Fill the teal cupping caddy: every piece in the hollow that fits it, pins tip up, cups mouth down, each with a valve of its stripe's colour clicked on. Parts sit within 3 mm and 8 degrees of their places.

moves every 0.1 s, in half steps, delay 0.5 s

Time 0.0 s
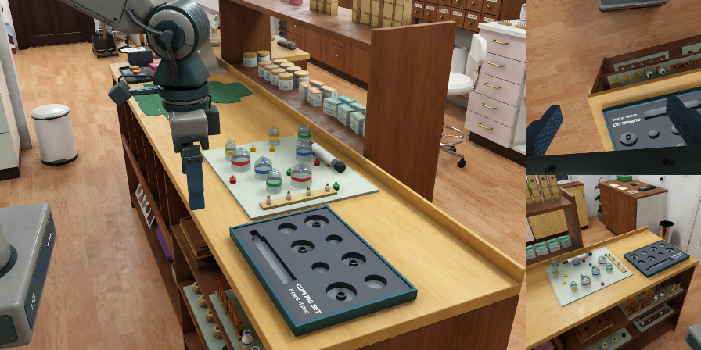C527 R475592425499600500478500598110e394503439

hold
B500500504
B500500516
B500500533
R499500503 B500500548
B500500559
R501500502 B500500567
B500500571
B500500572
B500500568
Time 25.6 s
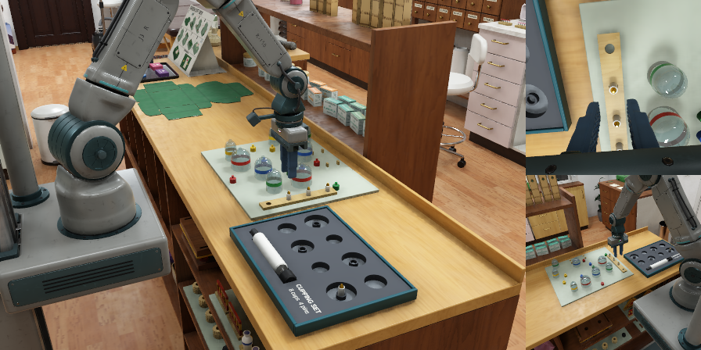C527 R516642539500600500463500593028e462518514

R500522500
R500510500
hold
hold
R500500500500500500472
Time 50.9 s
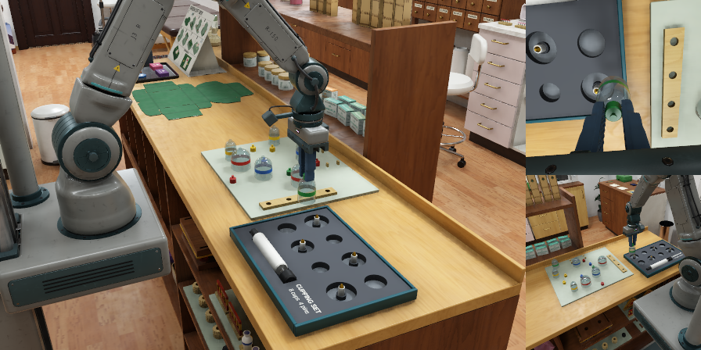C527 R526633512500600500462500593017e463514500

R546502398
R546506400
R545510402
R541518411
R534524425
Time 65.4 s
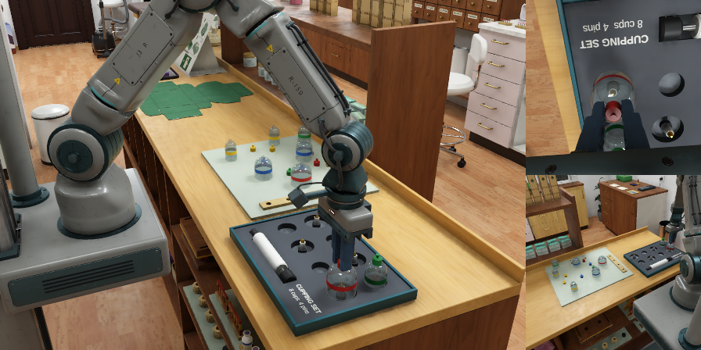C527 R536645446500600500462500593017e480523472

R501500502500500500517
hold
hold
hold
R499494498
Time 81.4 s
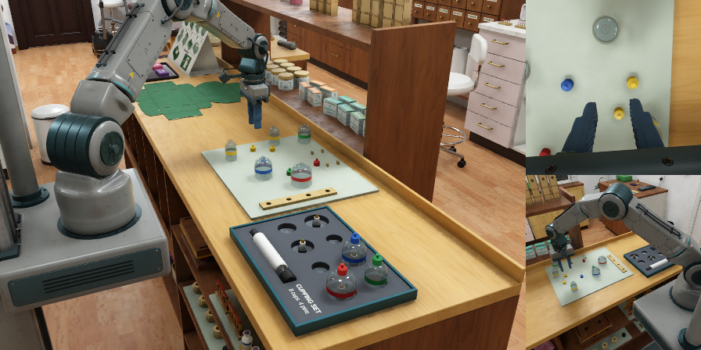C527 R493639617500600500463500593034e449543553

R500506500
R500532500
R499560498
R499572498
R500564500
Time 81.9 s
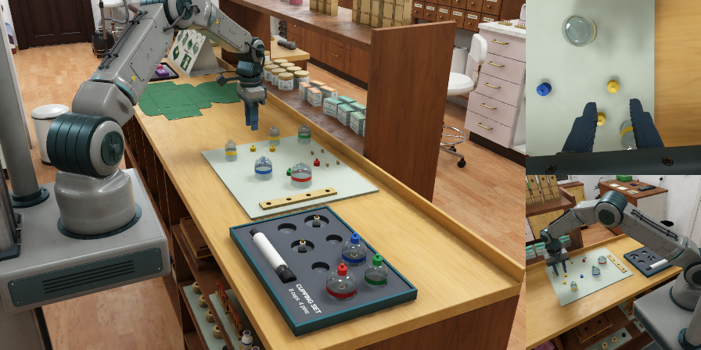C527 R492642621500600500463500593034e449545554

R500548500
R500532500
R500514500
hold
R502500499
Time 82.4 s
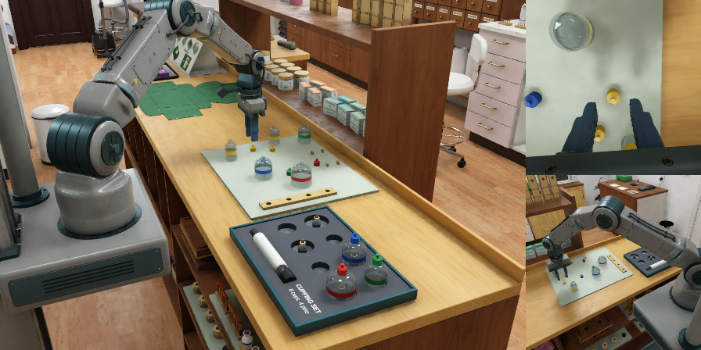C527 R492655621500600500463500593034e451552557

hold
R499500498500500500466
hold
hold
hold
R500496500
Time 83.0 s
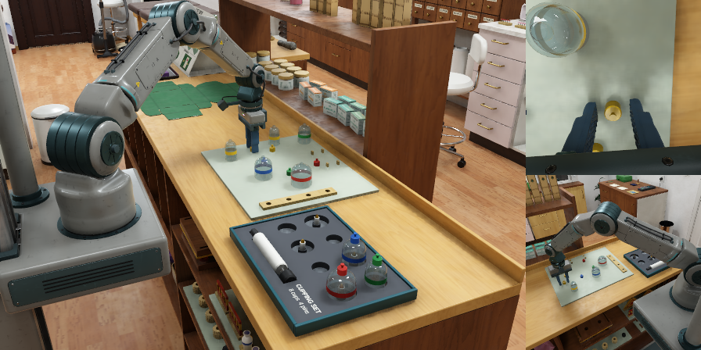C527 R492661621500600500463500593034e452554559

R500474500
R497450499
R492430493
R484422483
R466430469
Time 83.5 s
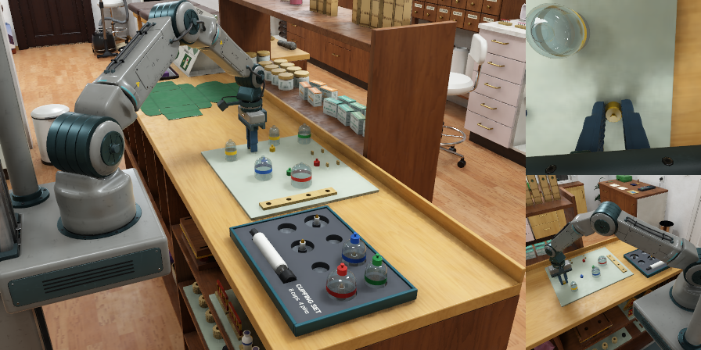C527 R492661620500600500463500593017e452554558

R451446456
R446472450e459442468
R449496451
R461512463
R474516477
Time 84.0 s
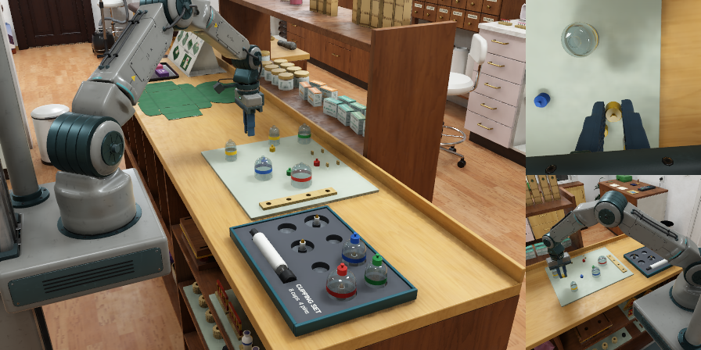C527 R488644617500600501463500593017e447541552

R486512489
R494506496
R499500498
hold
hold
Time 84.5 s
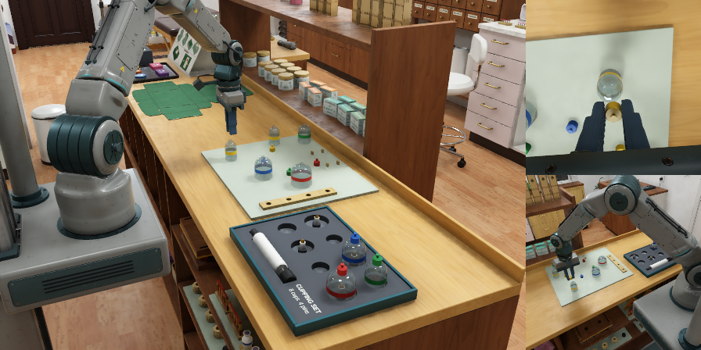C527 R476642606500600500463500593017e440531546

hold
R500508500
R500516500
R500518500
R500518500
R500520500
R500520500
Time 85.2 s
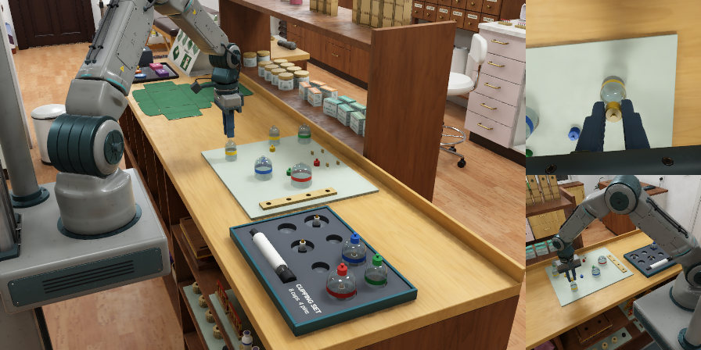C527 R476643606500600500463500593017e439530546

R500522500
R500526500
hold
hold
R498496501
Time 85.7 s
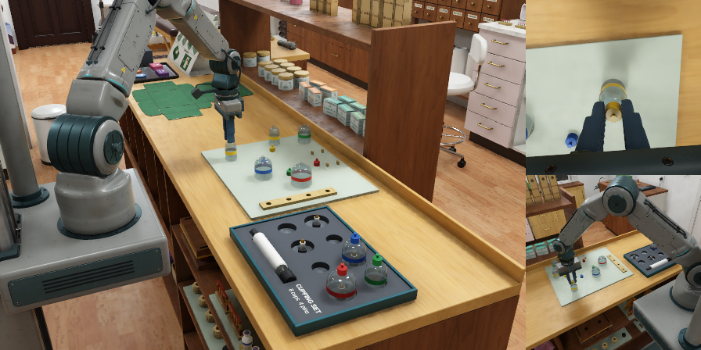C527 R476647606500600500463500593017e440532548

R499466498
R503432488
R510420469
R523446439
R535478409
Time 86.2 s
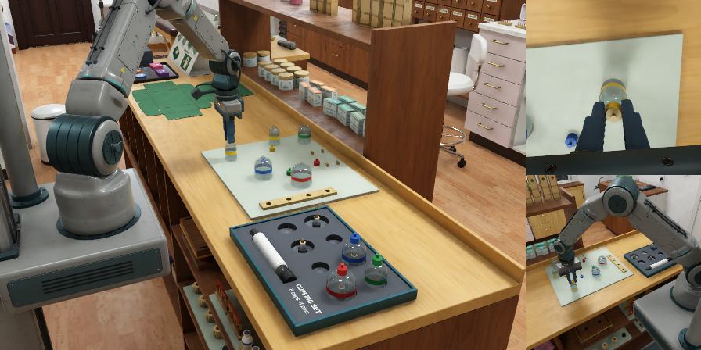C527 R476647606500600500463500593017e440532548

R541492393
R540496391
R539498394
R539500394
R539500392
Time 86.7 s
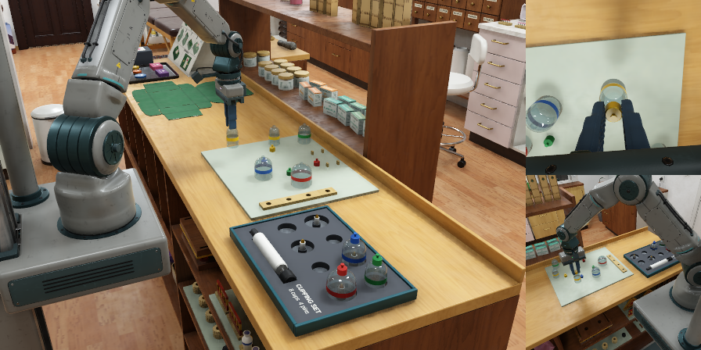C527 R479633596500600500463500593017e439524539

R539500392
R539500394
R539500394e510486460
R539500394
R539500392
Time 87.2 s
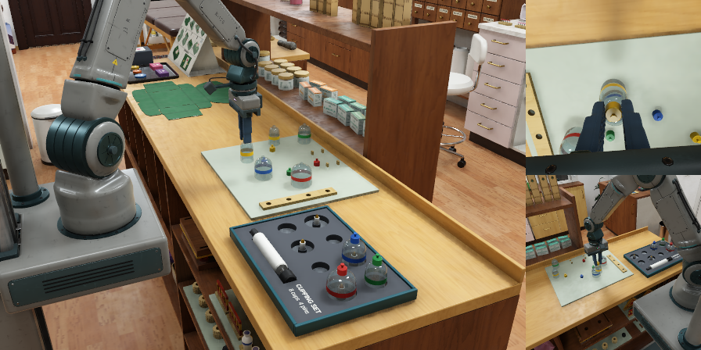C527 R491633564500600501463499593017e444513521

R539498392
R539500392
R539500394
R539500394
R539500394
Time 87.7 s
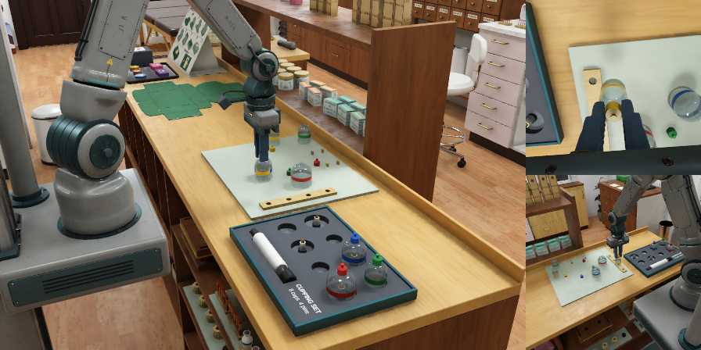C527 R502633536500600501462499593017e448510509

R539500392
R539500392
R539502392497500499500
R539506394
R539510397
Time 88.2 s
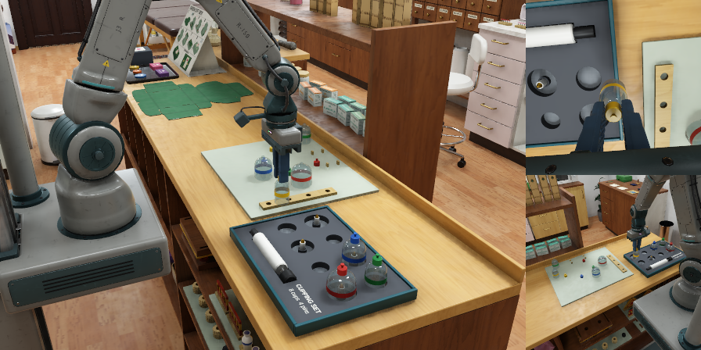C527 R511633510500600501462499593017e453509500

R535518407
R528526421
R520534447e540524486
R511534471
R503522488
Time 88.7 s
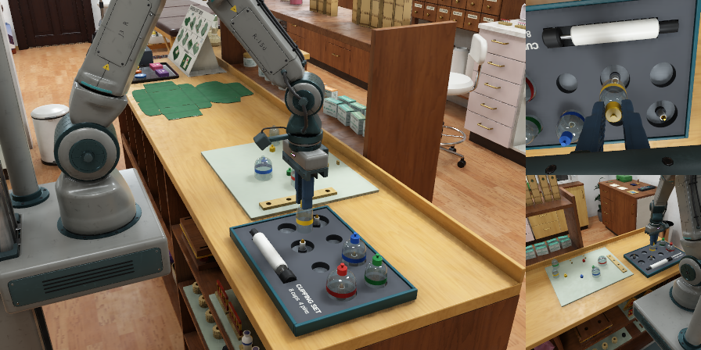C527 R523634478500600500462500593017e463512489

hold
hold
hold
hold
R500506500
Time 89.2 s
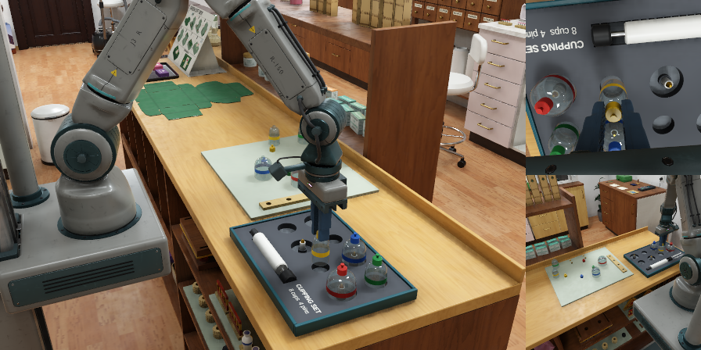C527 R528641465500600500462500593017e472517484

R500512500
R501516502
R500516500
R500520500
R500522500
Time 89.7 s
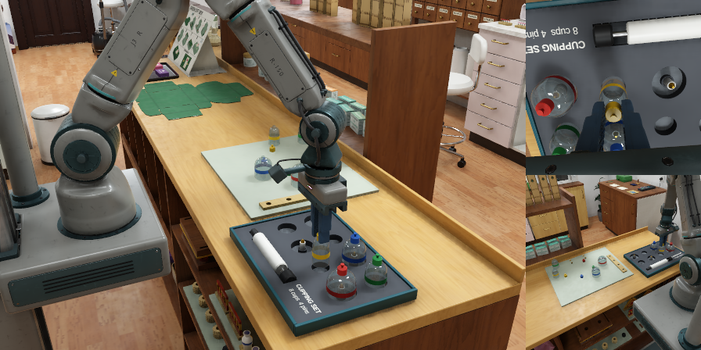C527 R528642465500600500463500593017e473517484

R500514500
hold
hold
R500502500500500500517
hold
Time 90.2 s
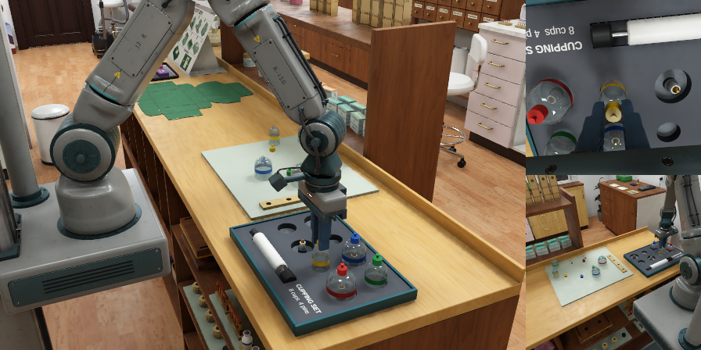C527 R528647465500600500463500593017e476520484

hold
hold
R498484501
R500456500
R498440519
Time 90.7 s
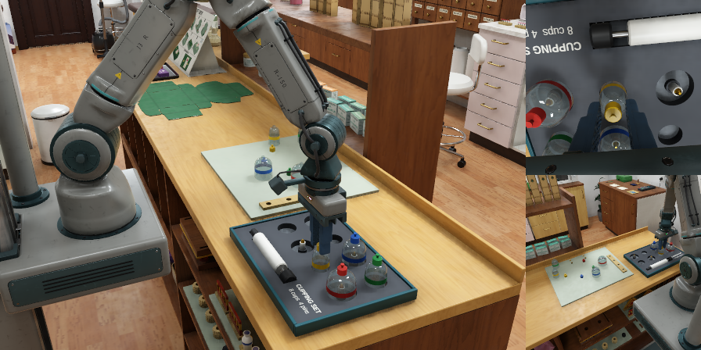C527 R528648465500600500463500593034e476520484

R492444550
R489460582500498500500
R487480602
R486494610500498500500
R487500611502498499500
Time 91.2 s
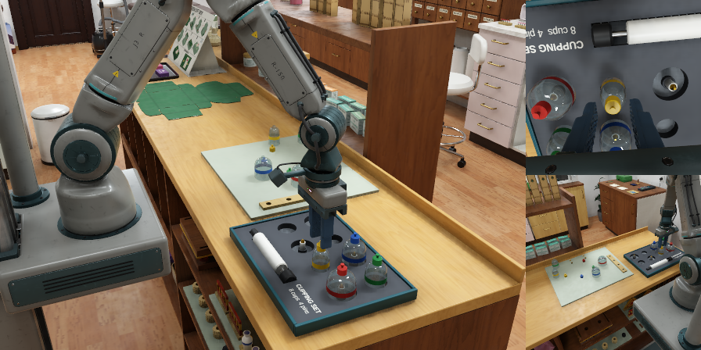C527 R528641466500600500463500593034e474518484

R485502612502498499500
R484500615502498499500
R486500614502496499500
R485500612
R485500612
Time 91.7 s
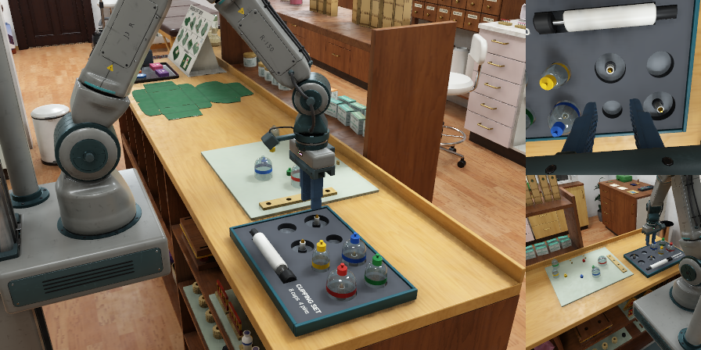C527 R524634493501600500461500592034e463512495

R486500614502498499500e487512554
R485500612e487514554
R485500612502498499500
R487500611499496498500
R485500612
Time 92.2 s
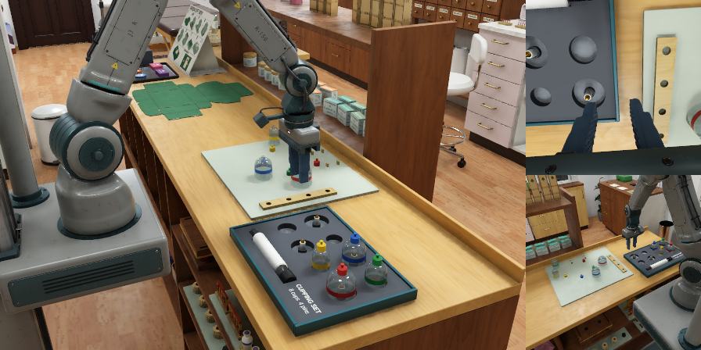C527 R520634524501600501459500591034e459514507

R484500613502498499500
R485500612
R487500611502498499500
R485500612502496499500
R485500612
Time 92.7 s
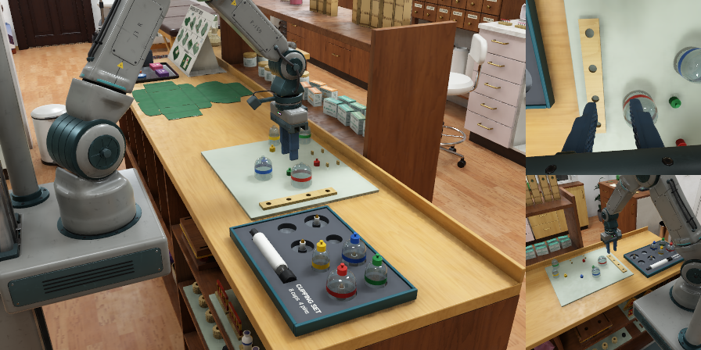C527 R516634554502600500457501590034e456519522

R485500610501498497500
R485504612501498497500
R485508612502496499500
R486514603
R489520591502498499500
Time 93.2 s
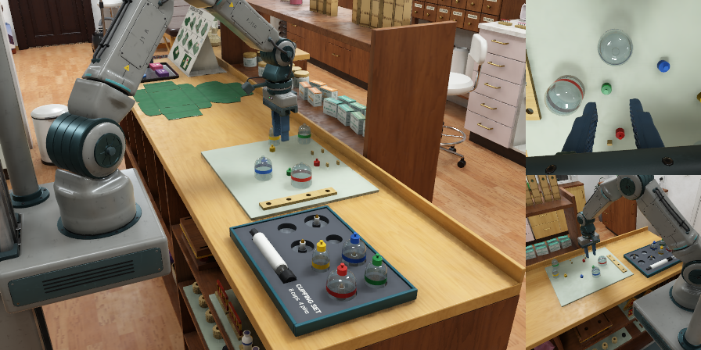C527 R512634585503600501455500589034e455527536

R490528570
R494532545
R497526523
R500512509
hold
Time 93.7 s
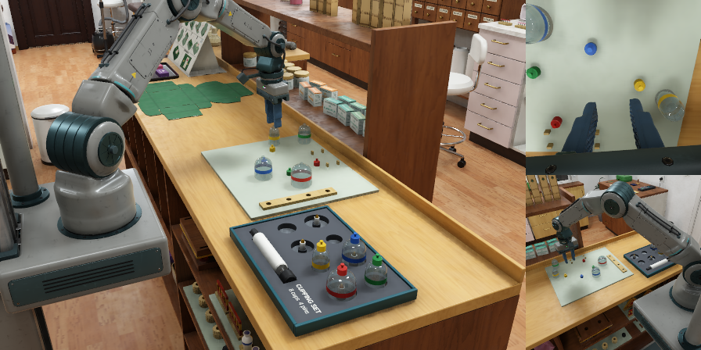C527 R508637611504600502454500589034e454539547

hold
hold
hold
R499532498
R499564498
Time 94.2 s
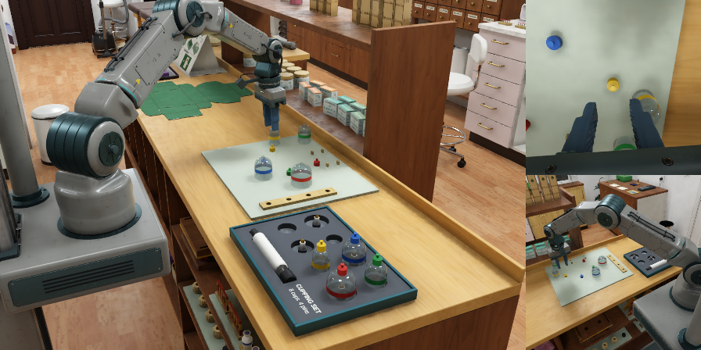C527 R507643620504600502453500588034e456549554

R500574500
R500564500
R499548498
R499532498
R500516500
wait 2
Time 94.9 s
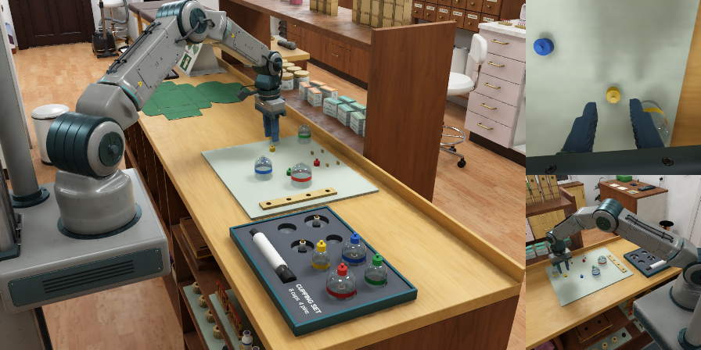C527 R507655620504600502453500588034e457556557

R500498500500500500466
hold
hold
hold
R500496500
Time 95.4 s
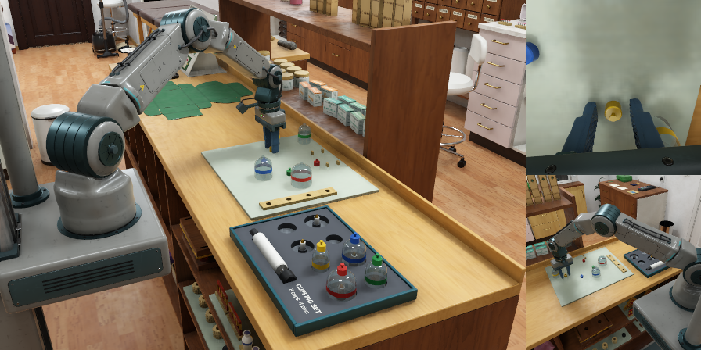C527 R507661620504600502453500588034e458558558

R500472500e488486499
R501444502
R500420509
R504414518500504500500
R508434541500510500500
R509464558500514500500
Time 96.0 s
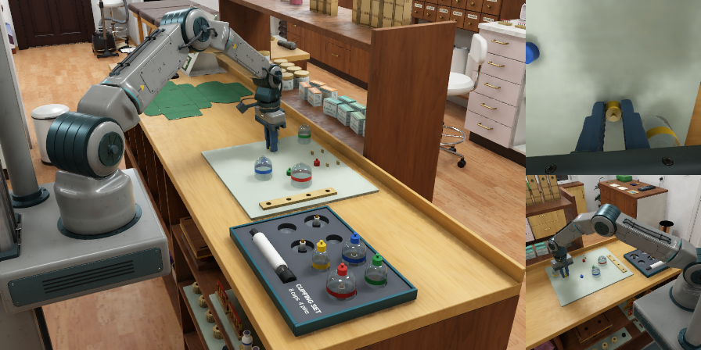C527 R507660620504600502453500588017e457557558

R507498554498512501500
R504516538500508500500
R501516517
hold
R500500500
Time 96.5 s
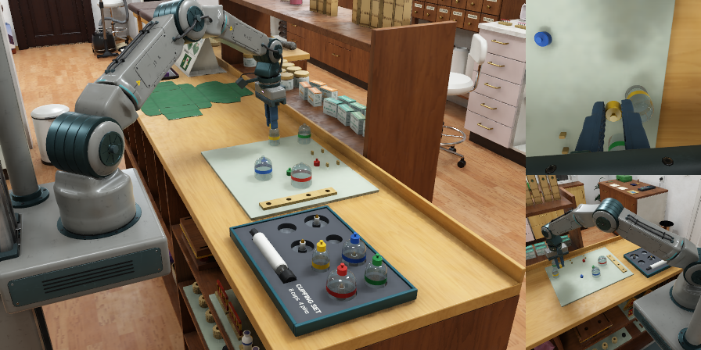C527 R508642624504600503456500590017e456554557

hold
hold
R500506500
R501512502
R501518502
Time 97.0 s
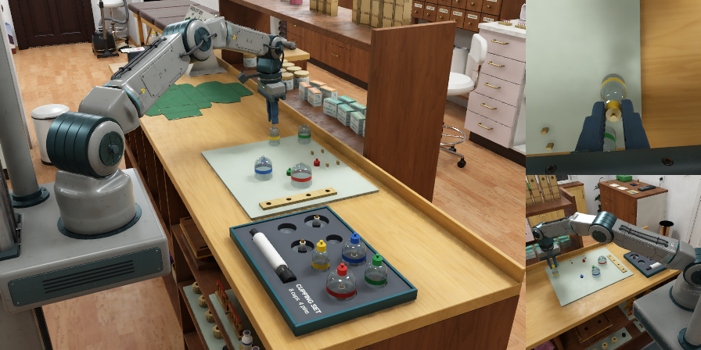C527 R509643633505600502462500593017e458565561

R500518500
R499520498
R499520498
R500524500
R500530500
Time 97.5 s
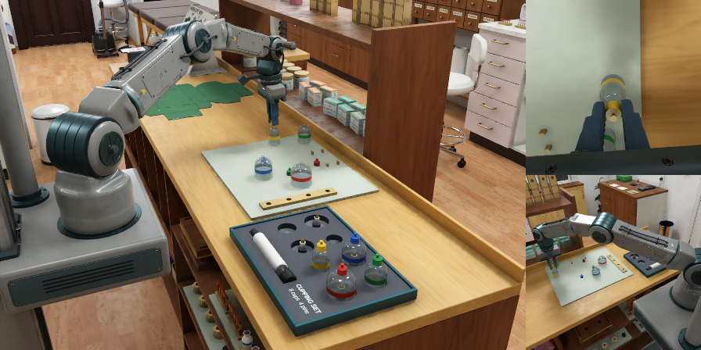C527 R509645633505600502462500593017e458567561

R500532500
hold
R500530500
hold
R500526500
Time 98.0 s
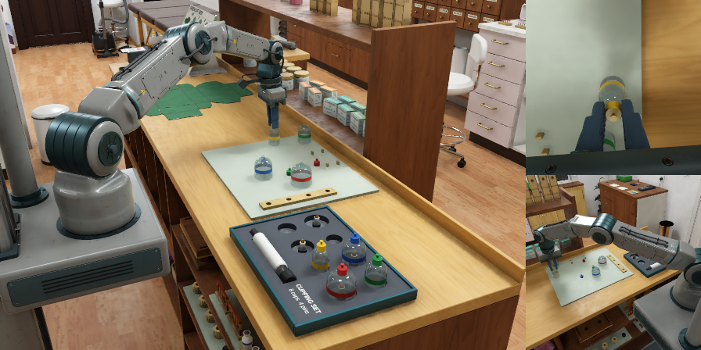C527 R509647633505600503462499593017e458568561

R500502500
R499470498
R502430490
R504406474
R512426444
R517456413
R522478393
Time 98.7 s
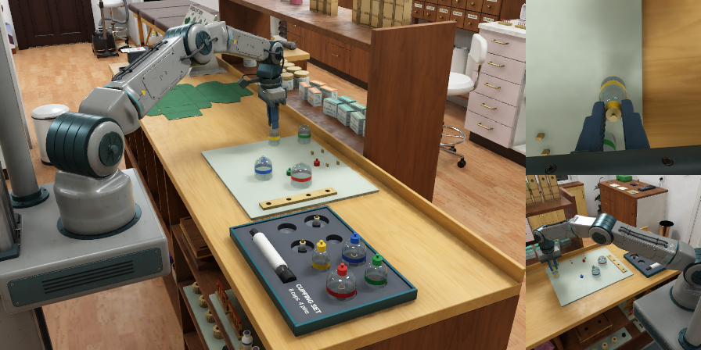C527 R509645633505600502462500593017e458566561

R522490389
R524498388498502501500
R522500389
R524500388e498452452
R524500390
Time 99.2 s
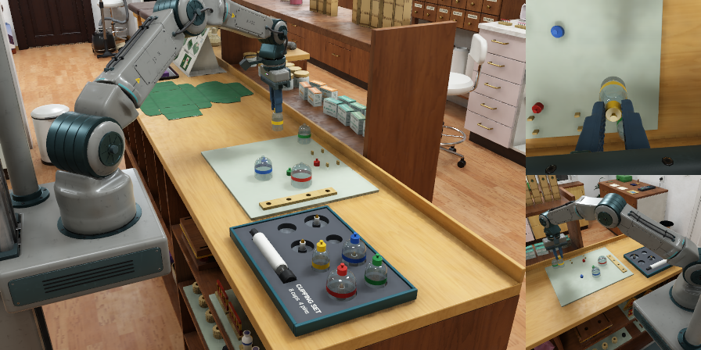C527 R512629616505600503462499593017e456544550

R523500391
R522498389
R522498389
R522500389
R522500389
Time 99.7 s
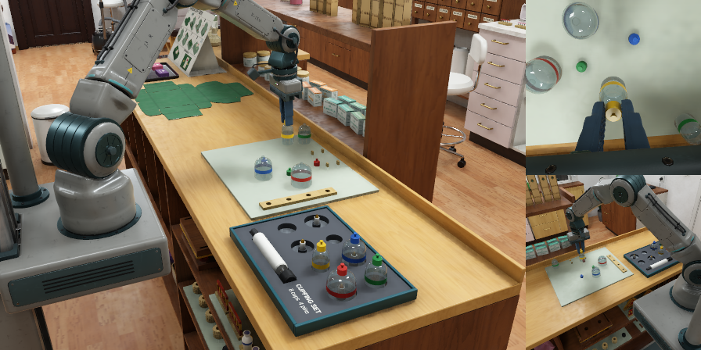C527 R519629586504600502463500593017e456529536

R524500388
R524500388
R522500389
R523498391
R523500391
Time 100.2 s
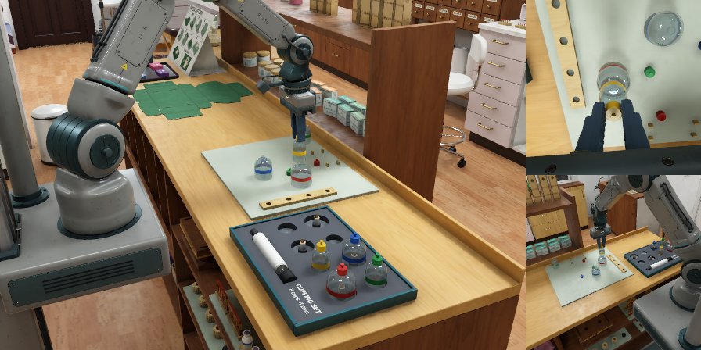C527 R525629556504600502463500593017e458520521

R522502389
R522504389
R522510389
R522520393e525506469
R518532406
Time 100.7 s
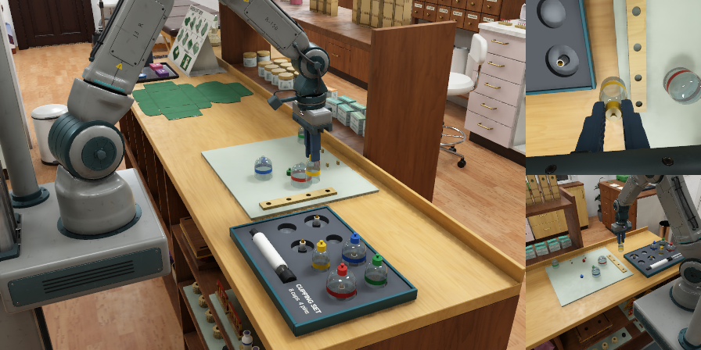C527 R531629526504600502463499593017e462515508

R514540425
R510544454
R504540476
R503524492
R501508497499500498500
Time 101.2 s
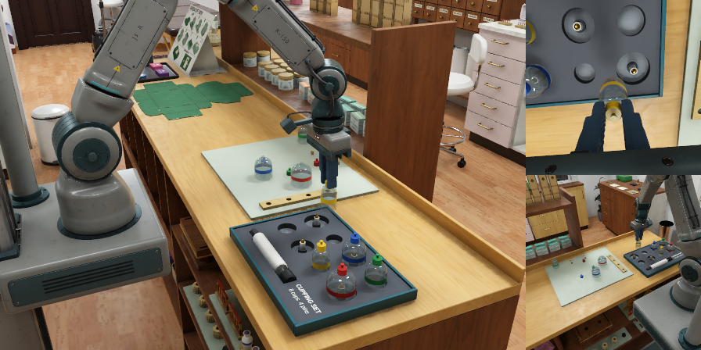C527 R537633498504600502463499593017e469516498

hold
hold
hold
R498506501
R498512501
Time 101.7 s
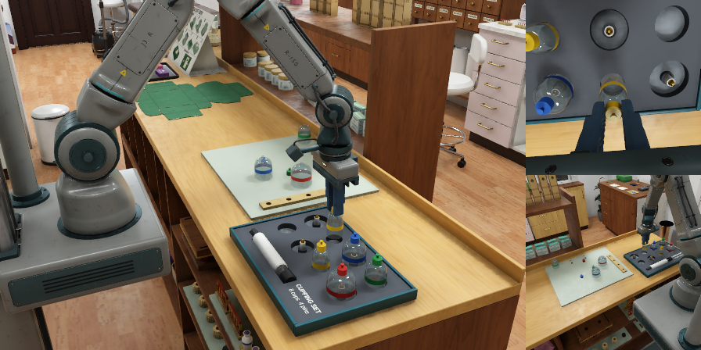C527 R538641491505600502463500593017e474520495

R498516501
R500516500
R500518500
R500522500
hold
R500504500
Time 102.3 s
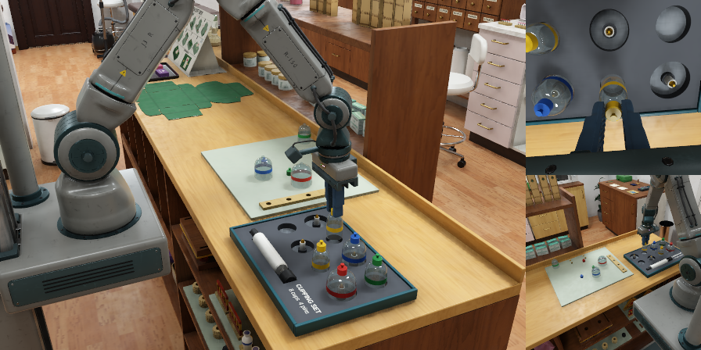C527 R538643491505600502463500593017e475521496

hold
hold
R500502500500500500517
hold
hold
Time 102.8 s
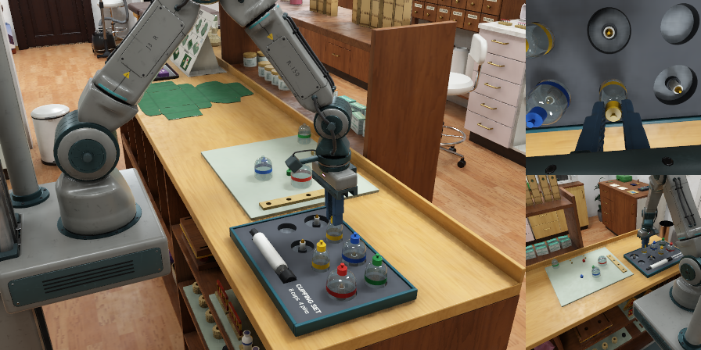C527 R538647491505600502463500593017e478522496

hold
R499494498
R500472500
R498446505
R489438529
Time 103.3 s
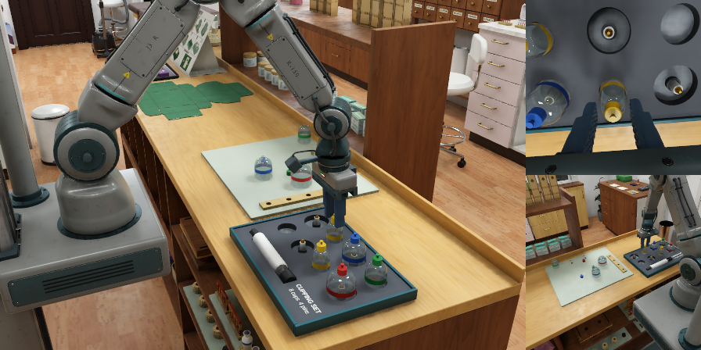C527 R538647491505600502463500593034e478523496

R480444557
R472462583499500503500
R466478595
R465490602
R464494604501500502500
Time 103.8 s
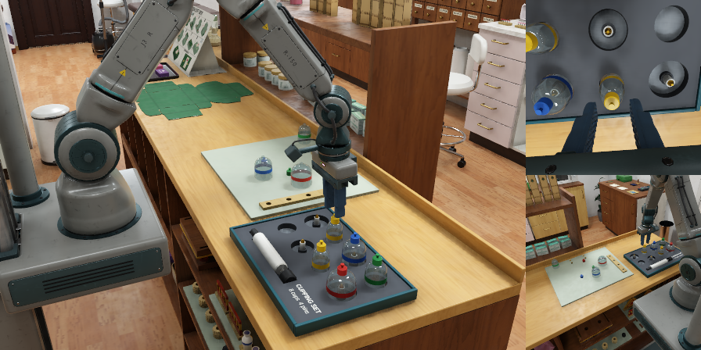C527 R537638493505600502463500593034e471518496

R464496604
R465498602499500503500
R463500603
R463502603
R463502603e480512547
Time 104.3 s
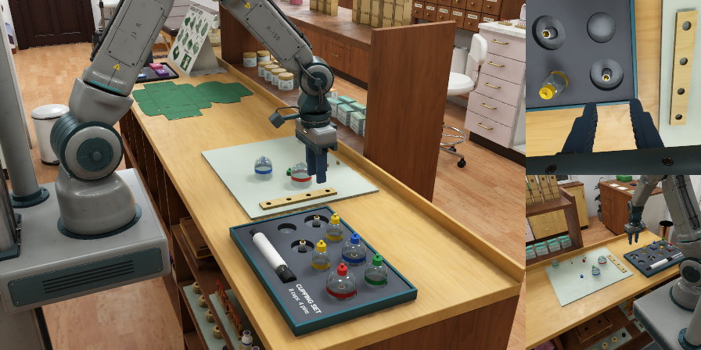C527 R528632518504600501463500593034e462515506

R465500602501500502500e480514549
R464500604
R463500603501500502500
R463502603
R465504602499498503500
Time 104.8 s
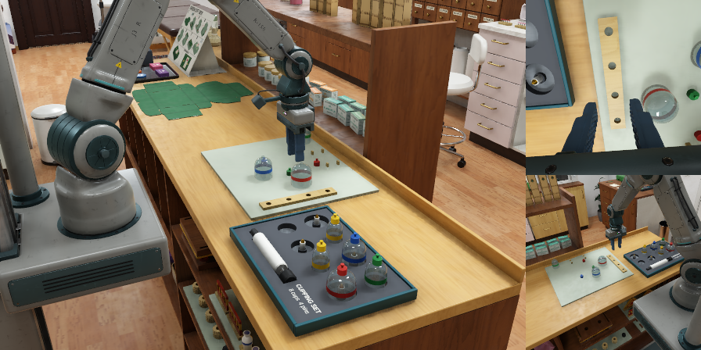C527 R518632546502600501463500593034e456516517

R465508602
R464516600
R467526587
R476534573501500502500
R484538547
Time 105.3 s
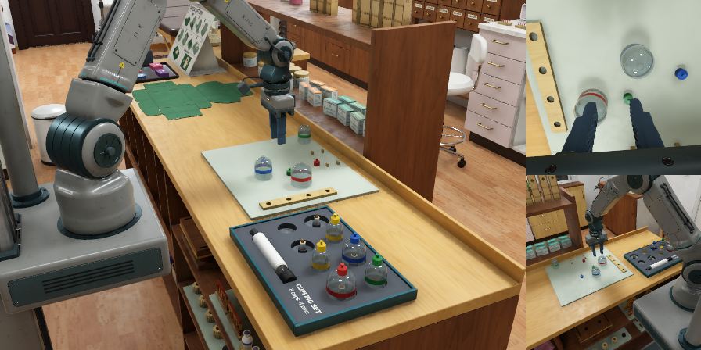C527 R508632574501600500463500593034e452522530

R493536523
R497522508
hold
hold
hold
